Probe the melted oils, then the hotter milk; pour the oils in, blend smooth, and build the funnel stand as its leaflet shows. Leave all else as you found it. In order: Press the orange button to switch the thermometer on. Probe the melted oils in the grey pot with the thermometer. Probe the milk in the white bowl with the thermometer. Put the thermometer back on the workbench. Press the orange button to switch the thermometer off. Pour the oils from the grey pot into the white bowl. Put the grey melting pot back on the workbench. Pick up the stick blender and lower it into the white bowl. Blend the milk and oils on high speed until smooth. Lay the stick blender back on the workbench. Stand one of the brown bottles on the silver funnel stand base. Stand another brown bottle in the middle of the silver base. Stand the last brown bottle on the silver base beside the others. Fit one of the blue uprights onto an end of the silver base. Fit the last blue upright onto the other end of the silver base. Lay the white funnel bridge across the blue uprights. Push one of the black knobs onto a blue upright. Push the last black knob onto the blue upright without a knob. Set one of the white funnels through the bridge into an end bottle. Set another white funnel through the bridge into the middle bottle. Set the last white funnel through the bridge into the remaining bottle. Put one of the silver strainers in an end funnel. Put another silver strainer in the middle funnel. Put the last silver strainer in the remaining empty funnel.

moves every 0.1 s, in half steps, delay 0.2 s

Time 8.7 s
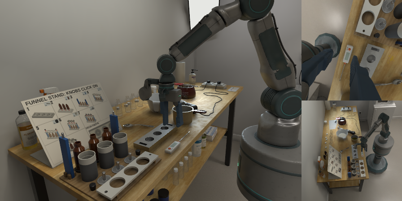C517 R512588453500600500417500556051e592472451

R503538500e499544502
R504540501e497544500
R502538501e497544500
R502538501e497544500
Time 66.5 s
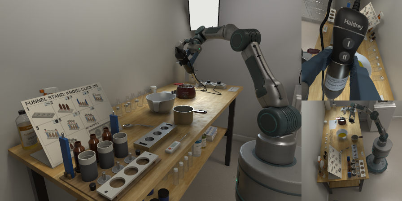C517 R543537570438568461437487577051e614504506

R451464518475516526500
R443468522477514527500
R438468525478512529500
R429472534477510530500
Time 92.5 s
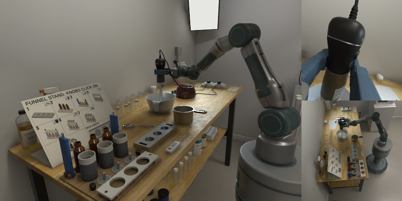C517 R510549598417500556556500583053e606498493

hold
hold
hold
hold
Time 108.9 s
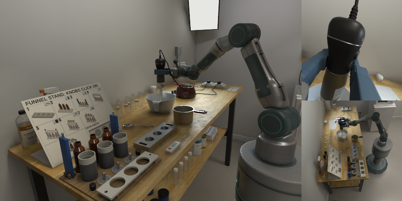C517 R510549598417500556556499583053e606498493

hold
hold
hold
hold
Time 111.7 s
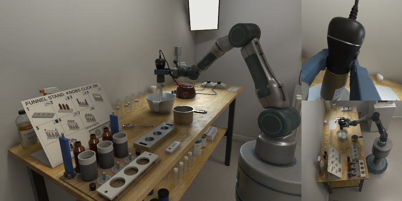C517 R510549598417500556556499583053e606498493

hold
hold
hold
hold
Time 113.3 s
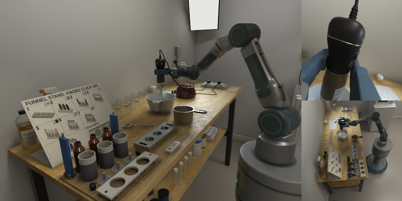C517 R510549598417500556556499583053e606498493

hold
hold
hold
hold
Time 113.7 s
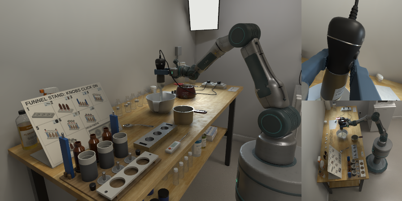C517 R510549598417500556556499583053e606498493

hold
hold
hold
hold
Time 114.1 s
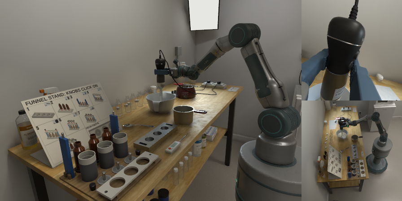C517 R510549598417500556556499583053e606498493

hold
hold
hold
hold
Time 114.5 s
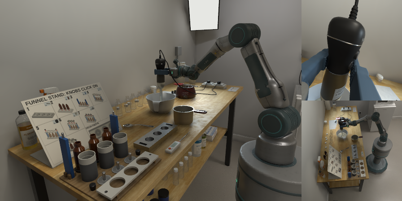C517 R510549598417500556556499583053e606498493

hold
hold
hold
hold
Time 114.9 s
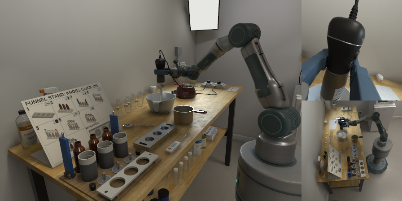C517 R510549598417500556556499583053e606498493

hold
hold
hold
hold
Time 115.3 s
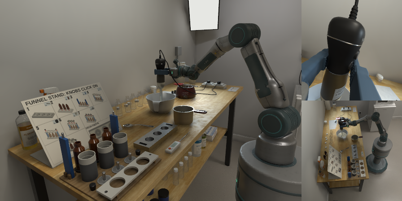C517 R510549598417500556556499583053e606498493

hold
hold
hold
hold
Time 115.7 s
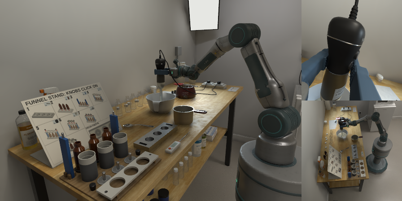C517 R510549598417500556556499583053e606498493

hold
hold
hold
hold
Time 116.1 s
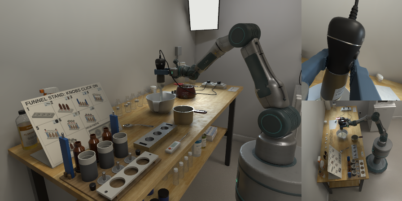C517 R510549598417500556556499583053e606498493

hold
hold
hold
hold
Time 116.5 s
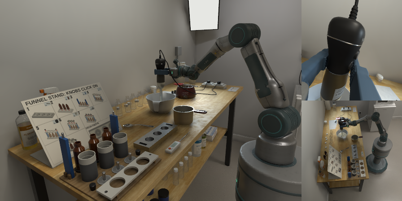C517 R510549598417500556556499583053e606498493

hold
hold
hold
hold
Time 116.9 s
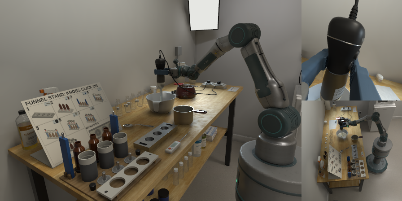C517 R510549598417500556556499583053e606498493

hold
hold
hold
hold
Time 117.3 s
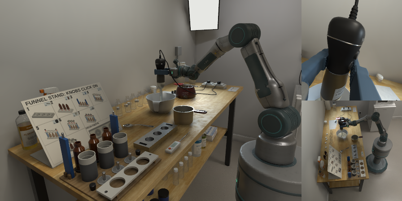C517 R510549598417500556556499583053e606498493

hold
hold
hold
hold
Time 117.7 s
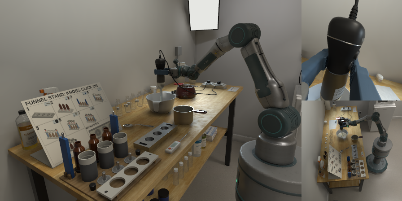C517 R510549598417500556556499583053e606498493

hold
hold
hold
hold
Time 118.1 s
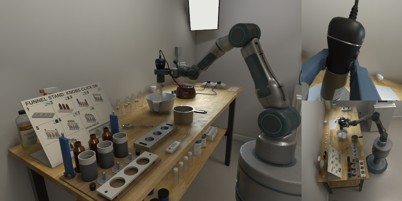C517 R510549598417500556556499583053e606498493

hold
hold
hold
hold
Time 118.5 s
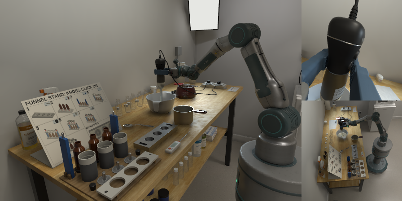C517 R510549598417500556556499583053e606498493

hold
hold
hold
hold
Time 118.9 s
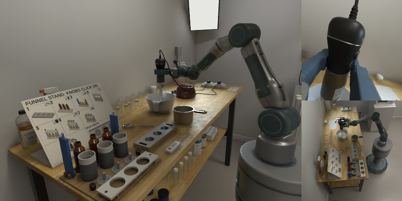C517 R510549598417500556556499583053e606498493

hold
hold
hold
hold
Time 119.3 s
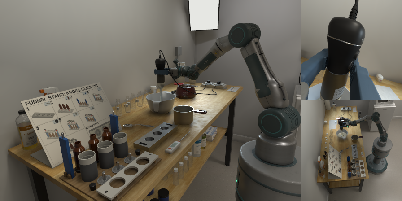C517 R510549598417500556556499583053e606498493

hold
hold
hold
hold
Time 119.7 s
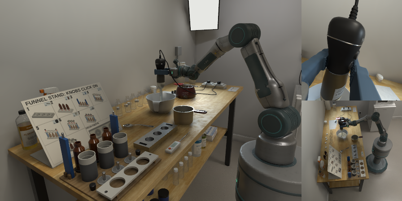C517 R510549598417500556556499583053e606498493

hold
hold
hold
hold
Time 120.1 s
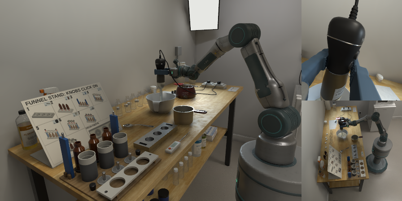C517 R510549598417500556556499583053e606498493

hold
hold
hold
hold
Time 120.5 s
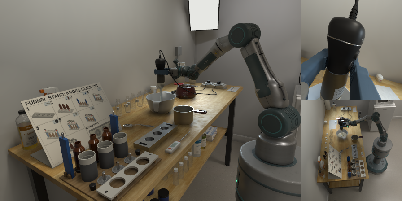C517 R510549598417500556556499583053e606498493

hold
hold
hold
hold
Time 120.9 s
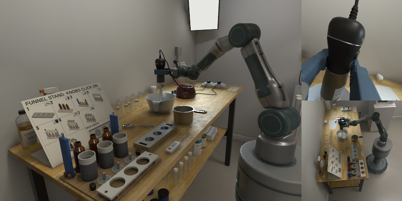C517 R510549598417500556556499583053e606498493

hold
hold
hold
hold
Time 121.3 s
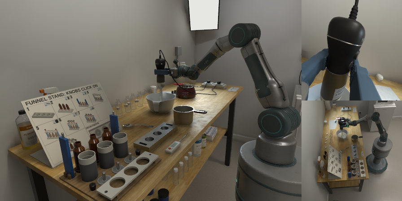C517 R510549598417500556556499583053e606498493

hold
hold
hold
hold
